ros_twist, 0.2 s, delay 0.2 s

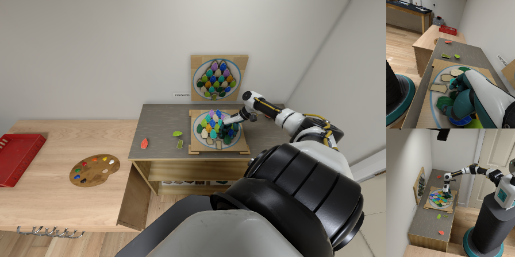R 300 -500 66, -20 30 -93, 83 55 0, 26, tips 15 18 124, 15 75 125, 6 43 74, -10 40 66, -22 39 59. Base. Head -40 52. Camera 48 -56 746, 47 -39 -79, -64 -77 0

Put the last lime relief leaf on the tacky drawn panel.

twist: {linear: {x: 0.111, y: 0.094, z: 0.005}, angular: {x: -0.17, y: -0.03, z: -0.72}}
gripper: {position: 0.026}
thumb: {thumb_x: 0.000, thumb_y: 0.000, thumb_z: 0.000}
index: {index_x: 0.000, index_y: 0.000, index_z: 0.000}
middle: {middle_x: 0.000, middle_y: 0.000, middle_z: 0.000}
ring: {ring_x: 0.000, ring_y: 0.000, ring_z: 0.000}
little: {little_x: 0.000, little_y: 0.000, little_z: 0.000}
cmd_vel: {linear: {x: 0.000, y: 0.000}, angular: {z: 0.00}}
head: {pan: 0.00, tilt: 0.00}
